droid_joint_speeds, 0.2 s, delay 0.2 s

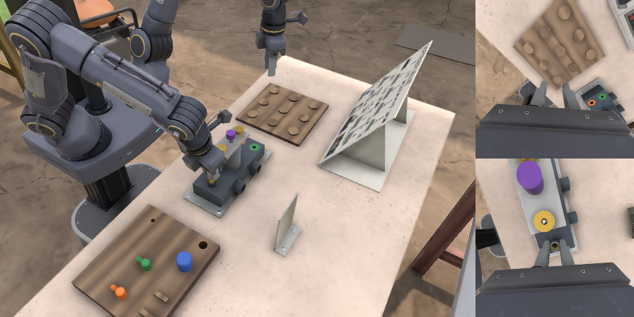R joints -24 34 -16 89 4 57 108, 510 -92 97, 4 25 -97, 99 -17 0, 19. L joints -6 16 -7 88 -19 76 -131, 459 286 176, 0 0 -100, 72 -70 0, 31. Torso joints 436. Base. Camera 890 -570 806, -36 57 -73, 84 54 1

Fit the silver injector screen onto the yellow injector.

[0.03, 0.05, 0.01, 0.05, 0.01, -0.10, -0.03, 0.86, 0.00, 0.00, 0.00, 0.00, 0.00, 0.00, 0.00, 0.72, 0.000, 0.000, 0.000, 0.00]
